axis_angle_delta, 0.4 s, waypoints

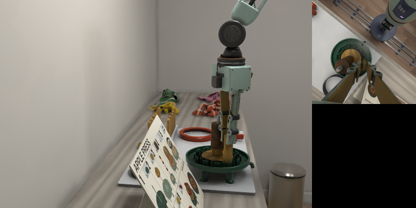R 588 -16 172, 0 0 -100, -50 87 1, 22. Base. Camera 638 1205 558, 15 -96 -22, -99 -16 -1

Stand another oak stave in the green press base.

position: 0.6 -0.9 8.3; rotation: -0.04 -0.37 0.93 0.8
base: 0.0 0.0 0.0
